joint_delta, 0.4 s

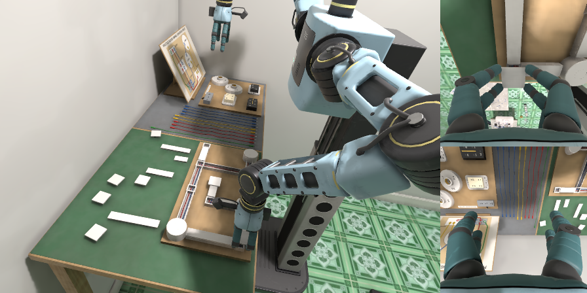R joints -18 128 26 121 -56 75 131, 390 -264 361, 0 0 -100, 0 100 0, 112, tips 19 -66 131, 19 66 131, -19 66 131, -19 -66 131. L joints 50 106 -105 135 -127 47 -48, 198 380 63, 0 0 -100, -1 -100 0, 35, tips 19 25 130, 19 -26 131, -19 -26 131, -19 25 131. Torso joints 812. Base. Camera 261 776 658, 6 -79 -62, -98 -15 10

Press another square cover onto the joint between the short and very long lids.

L492470488474480485515485t500491498i500514496m500514496r500486496 B500500500
